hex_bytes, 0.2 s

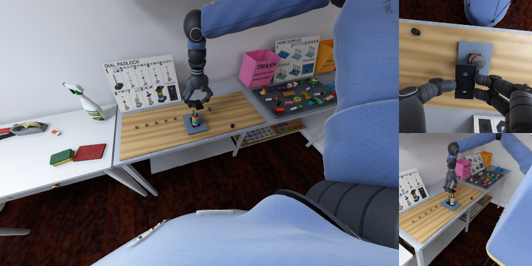R -10 496 588, 0 100 -1, -95 0 -33, 34, tips 0 -30 159, 15 26 160, -15 27 160. Base. Camera 638, 0 79 61, 100 0 0

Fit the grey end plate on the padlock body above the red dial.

7F09087B47F57EB83EDFE800800800800800800800800800800800800
